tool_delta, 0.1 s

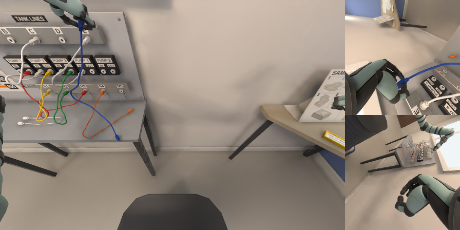R 439 220 207, 12 88 45, -97 0 26, 0, tips 15 31 91, 16 48 92, 6 37 63. L -268 95 417, -31 73 60, -95 -21 -22, 3, tips 11 -27 90, 15 -49 92, 6 -38 53. Base. Head 0 43. Camera 1369, 0 77 64, 100 0 0

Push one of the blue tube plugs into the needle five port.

R500500500t500500500i500500500m500500499 L534486539489506516497t503487494i502512492m500500500
